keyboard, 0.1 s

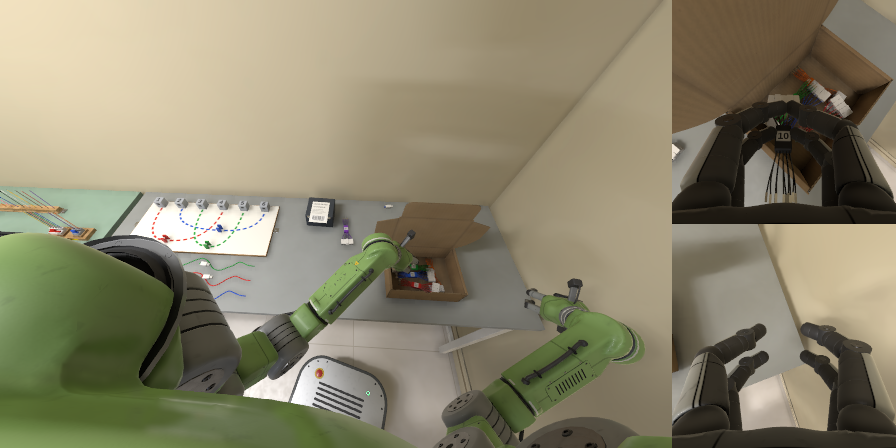R 624 673 218, 40 75 53, 91 -22 -36, 37, tips 18 -27 146, 18 27 147, -18 27 147, -18 -27 146. L 236 686 368, 51 78 36, 61 -4 -79, 0, tips 18 8 143, 18 -4 141, -18 -15 146, -18 15 146. Base. Head 19 53. Camera 823, 0 80 60, 100 0 0

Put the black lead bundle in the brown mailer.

R> x1 L> d19 f2 w1 i1 z14
